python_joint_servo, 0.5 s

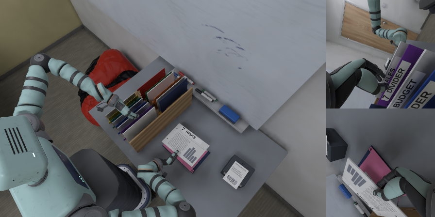R joints 65 51 -103 119 23 -99 -39, 481 -191 841, 100 0 8, 8 -13 -99, 0, tips 12 31 104, 17 42 105, 1 42 104. L joints 86 72 -89 126 70 -12 -3, 437 61 992, 40 -32 -86, 1 94 -35, 14, tips 13 -26 104, 18 -53 105, 3 -53 105. Torso joints 250. Base. Camera 308 -381 1872, 26 37 -89, 73 -68 -8
right.servo_j([1.139, 0.888, -1.797, 2.072, 0.409, -1.731, -0.677])
right.gripper.move(0.000)
right.move_thumb(0.012, 0.031, 0.104)
right.move_index(0.017, 0.042, 0.105)
right.move_middle(0.001, 0.042, 0.104)
left.servo_j([1.497, 1.257, -1.554, 2.204, 1.220, -0.205, -0.046])
left.gripper.move(0.014)
left.move_thumb(0.013, -0.026, 0.104)
left.move_index(0.018, -0.053, 0.105)
left.move_middle(0.003, -0.053, 0.105)
torso.move(0.250)
base.move(0.000, 0.000, 0.000)

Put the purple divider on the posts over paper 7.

right.servo_j([1.105, 0.868, -1.792, 2.035, 0.363, -1.732, -0.630])
right.move_thumb(0.014, 0.061, 0.088)
right.move_index(0.016, 0.022, 0.094)
right.move_middle(0.004, 0.034, 0.099)
left.servo_j([1.348, 1.199, -1.469, 2.174, 1.088, -0.243, 0.011])
left.move_thumb(0.012, -0.026, 0.104)
